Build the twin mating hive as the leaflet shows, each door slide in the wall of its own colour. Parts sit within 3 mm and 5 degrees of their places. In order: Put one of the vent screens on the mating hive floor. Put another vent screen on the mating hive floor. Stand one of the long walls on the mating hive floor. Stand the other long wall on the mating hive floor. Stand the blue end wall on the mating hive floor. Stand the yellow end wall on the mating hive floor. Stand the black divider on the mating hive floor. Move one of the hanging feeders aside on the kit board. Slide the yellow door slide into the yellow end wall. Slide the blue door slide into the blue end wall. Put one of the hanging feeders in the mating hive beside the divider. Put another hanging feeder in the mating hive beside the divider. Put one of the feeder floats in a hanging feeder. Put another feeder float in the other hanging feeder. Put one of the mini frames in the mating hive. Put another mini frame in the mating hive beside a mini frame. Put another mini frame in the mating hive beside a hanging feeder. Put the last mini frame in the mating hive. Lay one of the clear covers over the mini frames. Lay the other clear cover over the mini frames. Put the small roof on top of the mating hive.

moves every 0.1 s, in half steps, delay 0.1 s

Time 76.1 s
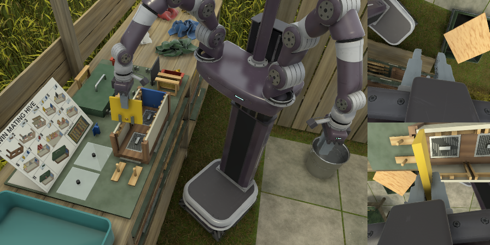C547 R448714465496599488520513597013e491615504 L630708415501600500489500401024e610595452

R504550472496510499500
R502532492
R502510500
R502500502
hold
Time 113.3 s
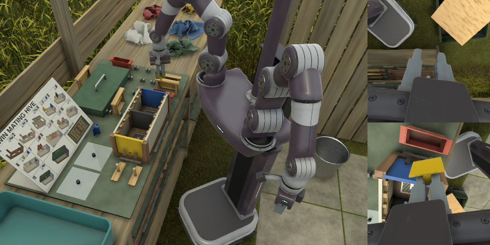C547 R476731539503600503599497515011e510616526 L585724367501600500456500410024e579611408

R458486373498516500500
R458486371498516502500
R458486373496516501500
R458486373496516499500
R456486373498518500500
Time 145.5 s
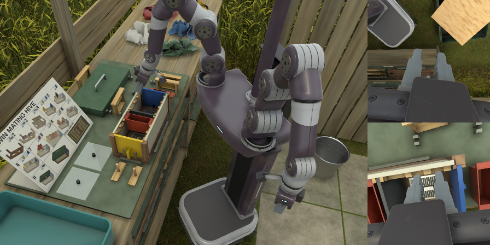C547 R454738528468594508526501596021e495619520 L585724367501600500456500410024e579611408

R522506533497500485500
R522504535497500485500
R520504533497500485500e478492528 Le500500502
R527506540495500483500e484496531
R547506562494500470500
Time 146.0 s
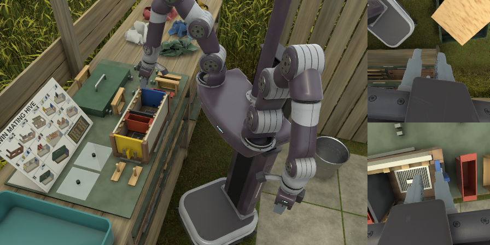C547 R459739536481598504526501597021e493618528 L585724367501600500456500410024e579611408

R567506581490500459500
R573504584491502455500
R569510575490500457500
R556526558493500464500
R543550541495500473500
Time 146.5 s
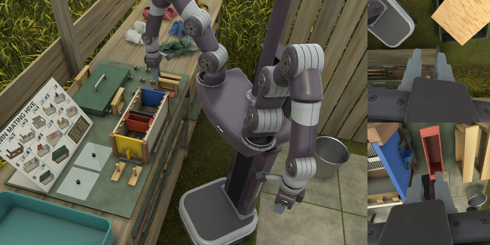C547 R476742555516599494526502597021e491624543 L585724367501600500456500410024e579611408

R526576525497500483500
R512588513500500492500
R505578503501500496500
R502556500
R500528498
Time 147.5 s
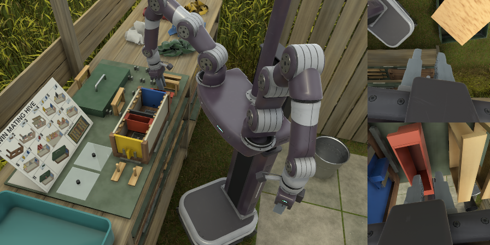C547 R479762559524597493526500596021e480641553 L585724367501600500456500410024e579611408

R502538498
R500542500
R500532500
R500518500
hold
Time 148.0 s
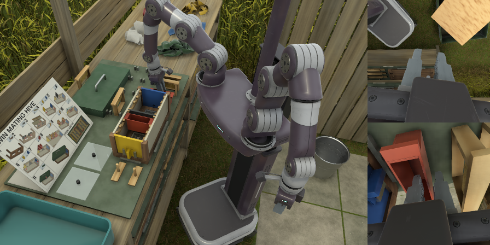C547 R479770559525597493526500596021e477648555 L585724367501600500456500410024e579611408

hold
R502498498500500500479
hold
hold
hold
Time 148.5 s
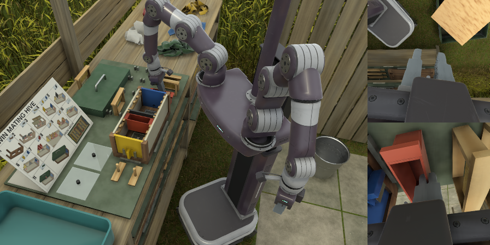C547 R479770559525597493526500596002e477648555 L585724367501600500456500410024e579611408

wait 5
R502498498
hold
hold
hold
R500474500
R500446500
R500416500
R502392498
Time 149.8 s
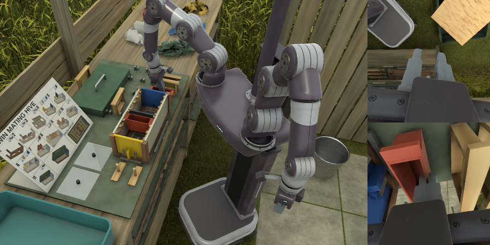C547 R479763559524597493526500596002e481639552 L584724367501600500456500410024e579611408

R501378494
R499374485
R489388463
R478408436
R468440406
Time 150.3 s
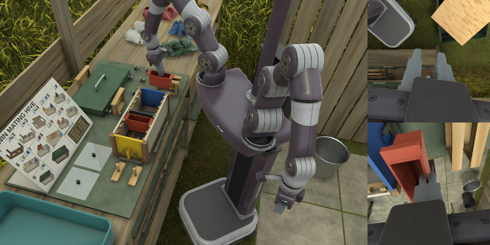C547 R478734553524597493526500597002e495619538 L585724367501600500456500410024e579611408

R462466386
R459488378
R459502378
R462510384
R465510397
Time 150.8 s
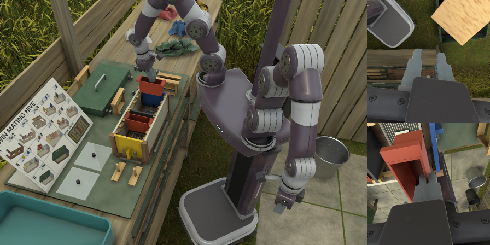C547 R468728524525597494526500597002e492618521 L585724367501600500456500410024e579611408

R474512424498502502500
R484514448
R493508474
R498502491
R500500500
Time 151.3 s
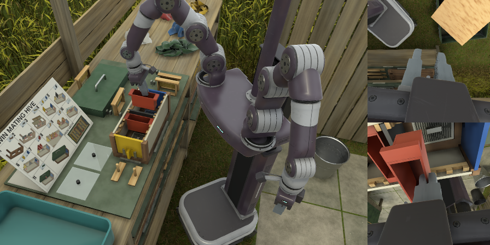C547 R463731509525597493527501596002e489620515 L585724367501600500456500410024e579611408

hold
hold
hold
R500514500
R500528500
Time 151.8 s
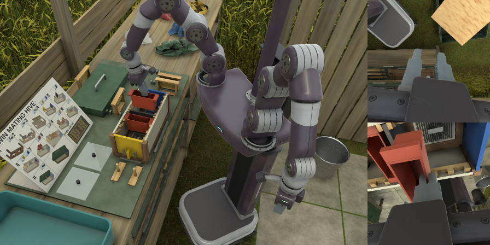C547 R463732509525597492527501596002e488621515 L585724367501600500456500410024e579611408

R500536502
R502540502
R500544502504500501500
R500546502508498502500
R502540502508498502500
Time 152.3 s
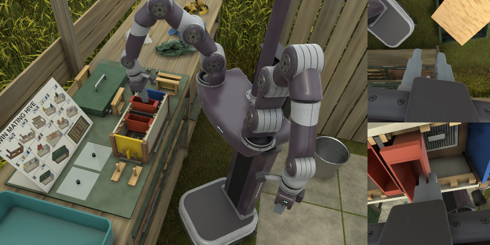C547 R463743509525597495526498596002e480628513 L585724367501600500456500410024e579611408

R502530502506500501500
R502518502
R502512502
R504506501
R504504501
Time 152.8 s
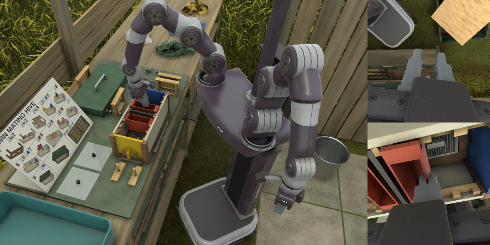C547 R463749509525597498526495596002e477631512 L585724367501600500456500410024e579611408

R502506500500500498500
R502508500501500496500
R498506498
R498502498498500500500
R500504498496500501500
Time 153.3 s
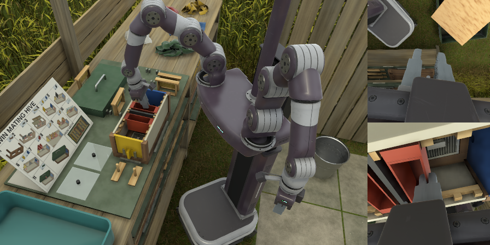C547 R463750509526596498526495596002e475633512 L585724367501600500456500410024e579611408

R500506500493500503500
R502510500491502502500
R502510502493502503500
R502506502496500501500
hold
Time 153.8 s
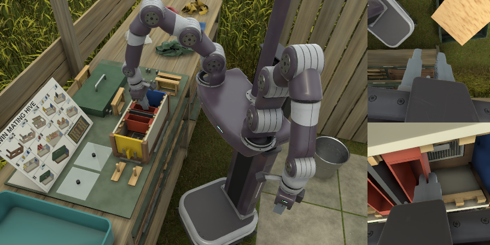C547 R463753509525597492527501596002e474634514 L585724367501600500456500410024e579611408

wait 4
R504500503
hold
hold
R502500502500500500511
hold
hold
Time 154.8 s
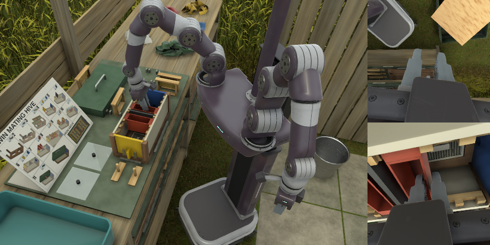C547 R463753509525597492526501596013e474634514 L585724367501600500456500410024e579611408

R502500500
hold
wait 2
R502474502
R500450500
R500440490
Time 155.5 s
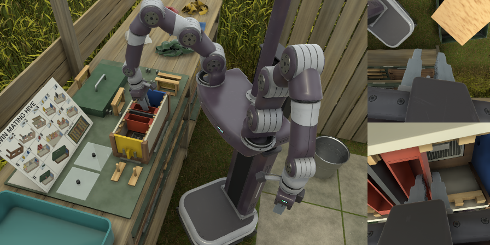C547 R463750509524597492527501596013e477631514 L584724367501600500456500410024e579611408

R499442473502500502500
R497458442501500506500
R493476413502500509523
R489492392502500509500
R487502379502500511500
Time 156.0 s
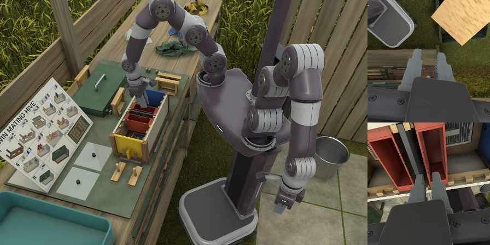C547 R462739495520598494526500596030e485625504 L585724367501600500456500410024e579611408

R487506373502500513500
R487506373502500513500
R489506373502500513500
R488506375502500513500
R487508373500500512500
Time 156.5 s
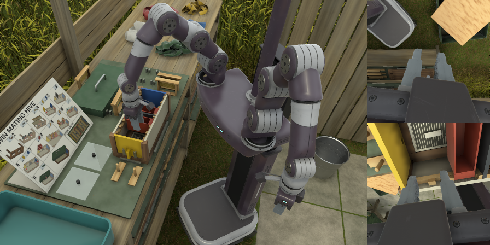C547 R458740462510600498526499597036e488630484 L585724367501600500456500410024e579611408

R488512377500500512500
R489528392500500510500
R491550413500500508500
R494576446499500506500
R497590473
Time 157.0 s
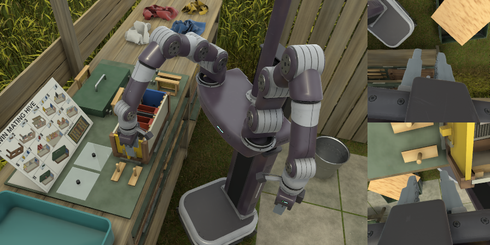C547 R455748435502600501526499597036e488644467 L585724366501600500456500410024e579611408

R498584491
R500564500
R502534502
hold
R502500502500500502500
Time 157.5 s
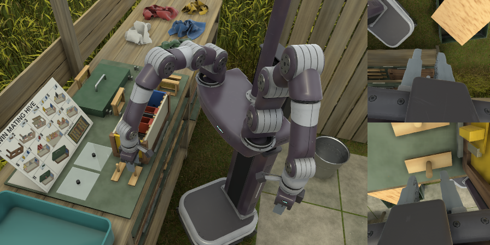C547 R455764432501600500526500597036e485654463 L585724367501600500456500410024e579611408

hold
hold
hold
hold
R499498504
R499498506
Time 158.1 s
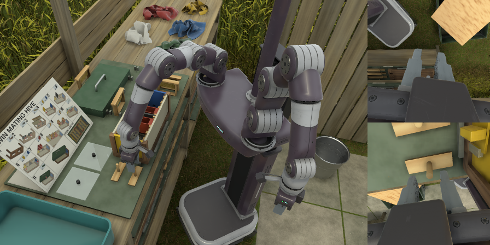C547 R455764432500600500526500597036e485654463 L585724366501600500456500410024e579611408

hold
hold
hold
R501518504
R501536504
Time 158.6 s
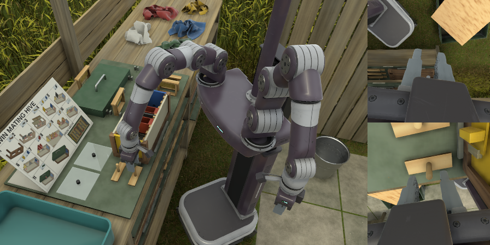C547 R455766433500600500526500597036e484655463 L585724366501600500456500410024e579611408

R501540504
R501534504
R502520502
hold
hold
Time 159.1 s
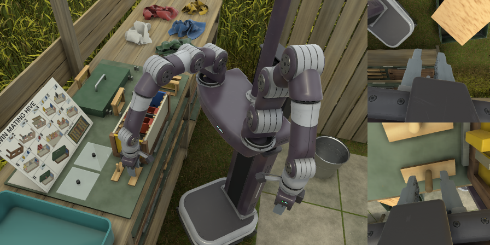C547 R455773433500600500526500596036e483661462 L585724366501600500456500410024e579611408

hold
R500498502498500500464
R500498502
hold
hold
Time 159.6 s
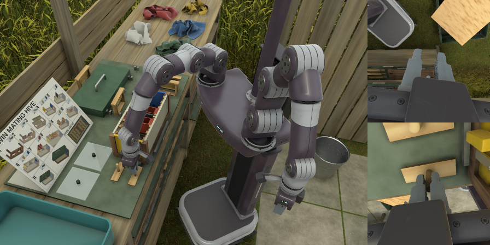C547 R454773433500600500526500597011e483661462 L585724366501600500456500410024e579611408

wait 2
R500470502
R497440504
R499406504
R501384504
R503370505500498498500
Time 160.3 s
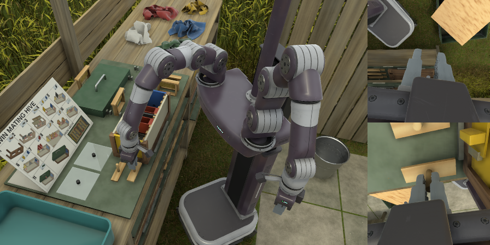C547 R454759433500600499526501597011e486647466 L585724366501600500456500410024e579611408

R502366511500494498500
R502378531500482498500
R504398554500468498500
R507428585501448496500
R511456610501434496500
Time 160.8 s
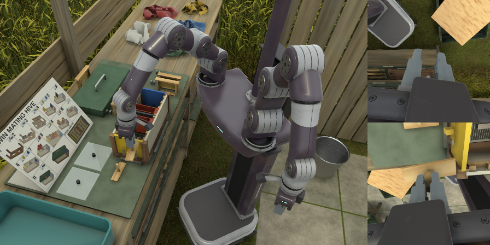C547 R455729441501600498509502600011e494627479 L585724366501600500456501410024e579611408

R511478627501422496500
R513490631503418496500
R512496633503416496500
R511498631505418497500
R510498633505418497500
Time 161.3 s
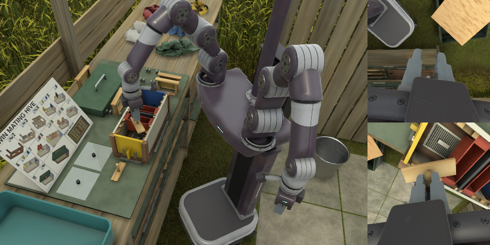C547 R458725473504600499442503582011e497618497 L585724367501600500456500410024e579611408

R511502629505422497500
R510512612505430497500
R510522594505442497500e485496532 Le500500502
R506532564504460499500
R502538539504476501500
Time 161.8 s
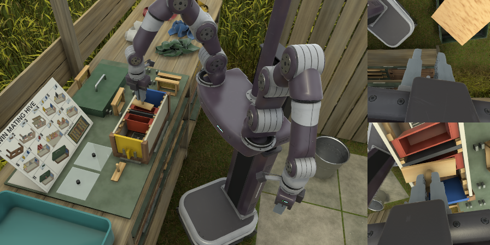C547 R460728501505600504406503534011e495616508 L585724367501600500456500410024e579611408

R502528519502488500500
hold
R502500502
hold
R502502500
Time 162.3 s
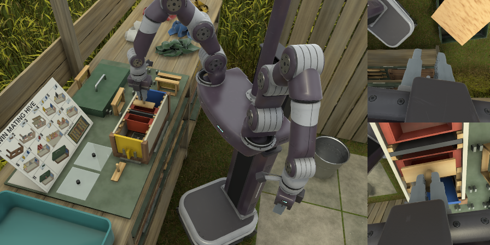C547 R461733504504600505404503527011e493617508 L585724367501600500456500410024e579611408

R502510500
R502518502
R502520502
R502518500
R502514500
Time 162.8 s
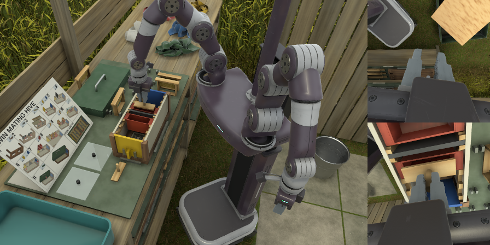C547 R461737504505600505404503527011e490620507 L585724367501600500456500410024e579611408

R502510500
R498506500
R496504499
R498506502495500503500
R502508502491500506500
